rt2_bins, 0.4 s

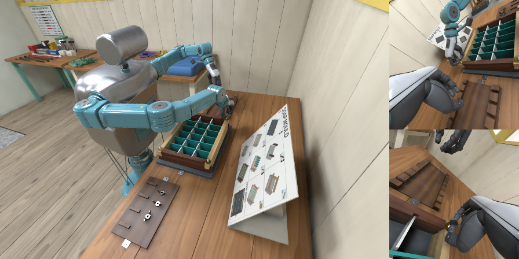R 556 164 89, 7 0 -100, 33 95 2, 4, tips 18 33 106, 18 59 108, 7 44 63. L 425 335 170, 0 0 -100, -82 57 0, 18, tips 15 -30 124, 21 -63 126, 4 -63 125. Base. Camera 726 -631 660, -33 71 -63, 93 37 -7

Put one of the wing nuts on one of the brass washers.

0 128 128 120 129 136 88 255 128 128 128 128 128 128 128 128 128 128 128 128 128 128 128 206 128 128 128 128 128 128 128 128 128 128 128 128
